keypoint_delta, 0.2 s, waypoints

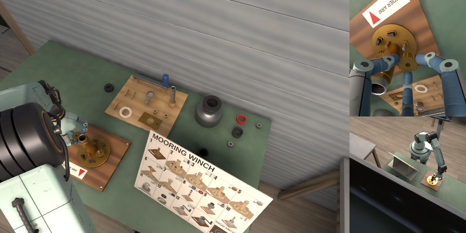R -359 729 343, 5 100 -1, -11 1 99, 32, tips 0 -24 146, 21 12 146, -20 12 147. Base. Camera 867, 3 86 51, 100 -4 0

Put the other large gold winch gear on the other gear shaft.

R502510495498500515501500486t500505498i492496497m508495497 B500500500
